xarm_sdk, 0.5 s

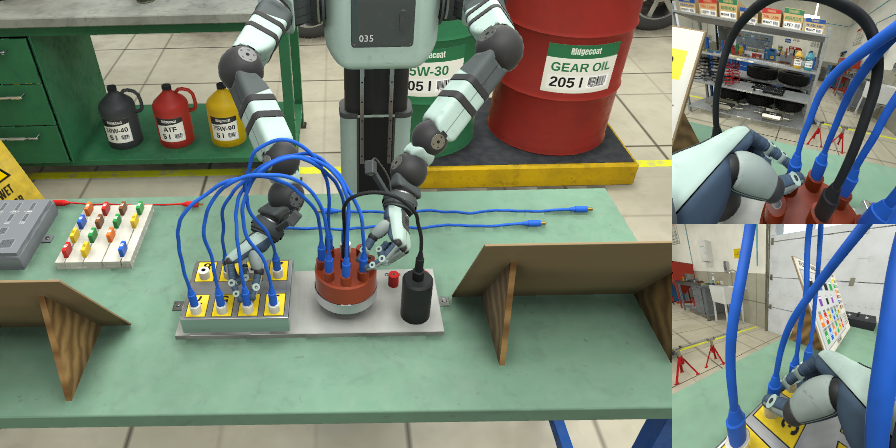R 715 -273 82, 70 12 -70, 24 -97 8, 1, tips 18 31 104, 13 51 106, 5 38 53, -9 36 47. L 688 -56 136, 41 -74 -54, -86 -50 4, 2, tips 15 -30 104, 13 -52 105, 6 -38 52, -8 -37 47. Base. Camera 1477 -87 856, -78 -2 -63, -1 100 -2
right.set_servo_cartesian([715.0, -272.9, 82.0, 173.9, -44.9, 18.5])
right.set_gripper_position(13)
right.move_thumb(17.6, 30.5, 104.0)
right.move_index(12.9, 51.1, 105.8)
right.move_middle(5.1, 37.6, 52.9)
right.move_ring(-8.6, 35.9, 46.6)
left.set_servo_cartesian([687.8, -56.0, 135.8, 176.1, -57.2, -56.5])
left.set_gripper_position(22)
left.move_thumb(15.4, -30.2, 104.1)
left.move_index(13.3, -51.6, 105.1)
left.move_middle(5.8, -38.2, 52.2)
left.move_ring(-8.4, -36.7, 46.6)
base.move(0.0, 0.0, 0.0)

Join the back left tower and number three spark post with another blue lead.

right.set_servo_cartesian([711.6, -270.9, 70.6, 174.8, -43.4, 18.3])
right.set_gripper_position(0)
right.move_thumb(17.9, 36.6, 101.9)
right.move_index(13.9, 44.1, 103.8)
right.move_middle(5.1, 37.7, 52.9)
right.move_ring(-8.6, 35.5, 46.9)
left.set_servo_cartesian([688.4, -55.5, 134.9, 175.7, -57.2, -56.1])
left.set_gripper_position(3)
left.move_thumb(15.4, -35.7, 102.1)
left.move_index(13.9, -45.6, 103.2)
left.move_middle(5.8, -37.8, 52.6)
left.move_ring(-8.4, -36.8, 46.6)
base.move(-0.1, 0.1, 0.0)
